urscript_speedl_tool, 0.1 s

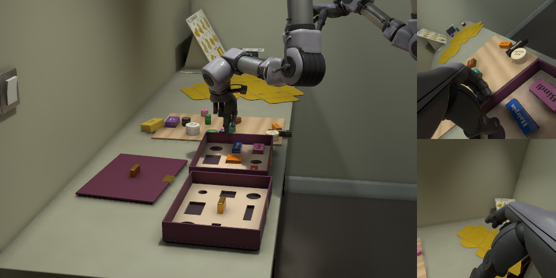R 358 343 2172, -56 82 6, -43 -36 83, 96, tips 15 -12 123, 26 105 124, 5 106 125, -16 106 122, -40 102 103. L 63 592 1800, 0 100 0, -25 0 -97, 42, tips 15 -19 124, 23 -75 125, 5 -76 125, -11 -40 66, -27 -38 60. Base. Camera 676, 0 33 94, 100 0 0

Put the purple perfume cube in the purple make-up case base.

speedl(in_tool([0.000, 0.000, 0.000, 0.00, 0.00, 0.00]), a=5) # right
rq_move(0) # right
set_thumb([0.000, 0.000, 0.000]) # right
set_index([0.000, 0.000, 0.000]) # right
set_middle([0.000, 0.000, 0.000]) # right
set_ring([0.000, 0.000, 0.000]) # right
set_little([0.000, 0.000, 0.000]) # right
speedl(in_tool([-0.068, -0.170, 0.007, 0.00, 0.01, 0.15]), a=5) # left
rq_move(142) # left
set_thumb([0.000, 0.000, 0.000]) # left
set_index([-0.002, -0.010, 0.000]) # left
set_middle([0.000, 0.000, 0.000]) # left
set_ring([0.000, 0.000, 0.000]) # left
set_little([-0.002, 0.012, -0.001]) # left
set_base([0.000, 0.000, 0.00])
